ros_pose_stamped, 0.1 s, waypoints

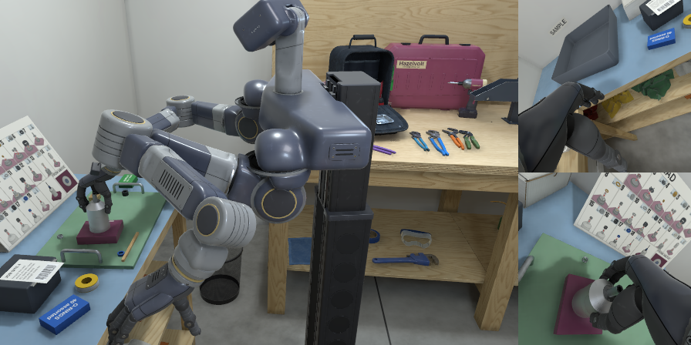R 546 -153 104, 0 1 -100, 93 -35 0, 49, tips 14 14 124, 24 78 126, 6 77 126, -10 41 57, -22 41 52. L 295 406 183, 0 0 -100, -100 0 0, 96, tips 15 12 123, 21 -106 124, 4 -106 125, -13 -107 122, -28 -104 102. Base. Camera 180 924 699, -8 -90 -42, -100 9 1
right_pose: {position: {x: 0.5465, y: -0.1530, z: 0.1042}, orientation: {x: -0.823, y: -0.568, z: -0.004, w: 0.002}}
right_gripper: {position: 0.0486}
right_thumb: {thumb_x: 0.0137, thumb_y: 0.0141, thumb_z: 0.1245}
right_index: {index_x: 0.0236, index_y: 0.0783, index_z: 0.1256}
right_middle: {middle_x: 0.0058, middle_y: 0.0771, middle_z: 0.1256}
right_ring: {ring_x: -0.0097, ring_y: 0.0413, ring_z: 0.0569}
right_little: {little_x: -0.0218, little_y: 0.0414, little_z: 0.0516}
left_pose: {position: {x: 0.2955, y: 0.4061, z: 0.1827}, orientation: {x: -0.707, y: 0.707, z: 0.002, w: 0.000}}
left_gripper: {position: 0.0960}
left_thumb: {thumb_x: 0.0151, thumb_y: 0.0120, thumb_z: 0.1231}
left_index: {index_x: 0.0211, index_y: -0.1057, index_z: 0.1242}
left_middle: {middle_x: 0.0040, middle_y: -0.1062, middle_z: 0.1253}
left_ring: {ring_x: -0.0125, ring_y: -0.1069, ring_z: 0.1215}
left_little: {little_x: -0.0281, little_y: -0.1044, little_z: 0.1022}
base: {forward: 0.0000, left: 0.0000, turn_left: 0.000}

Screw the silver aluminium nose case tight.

right_pose: {position: {x: 0.5462, y: -0.1513, z: 0.1036}, orientation: {x: -0.965, y: -0.262, z: 0.002, w: 0.001}}
right_gripper: {position: 0.0350}
right_thumb: {thumb_x: 0.0157, thumb_y: 0.0246, thumb_z: 0.1227}
right_index: {index_x: 0.0229, index_y: 0.0718, index_z: 0.1249}
right_middle: {middle_x: 0.0058, middle_y: 0.0712, middle_z: 0.1244}
right_ring: {ring_x: -0.0102, ring_y: 0.0418, ring_z: 0.0563}
right_little: {little_x: -0.0217, little_y: 0.0422, little_z: 0.0507}
left_pose: {position: {x: 0.2957, y: 0.4067, z: 0.1827}, orientation: {x: -0.707, y: 0.707, z: 0.001, w: 0.000}}
base: {forward: -0.0003, left: 0.0004, turn_left: 0.000}
